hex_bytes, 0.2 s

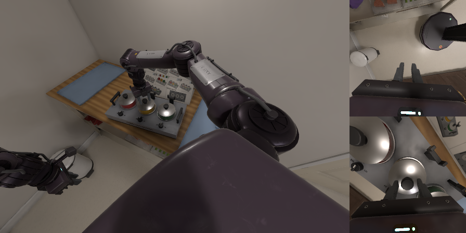R -194 571 522, 0 100 0, 84 0 54, 50. L -406 543 61, 0 100 0, 75 0 -66, 20. Base. Head -45 55. Camera 723, 0 82 57, 100 0 0

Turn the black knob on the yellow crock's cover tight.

7F98066E48008008008BA800800800800800800D1C800800800800800
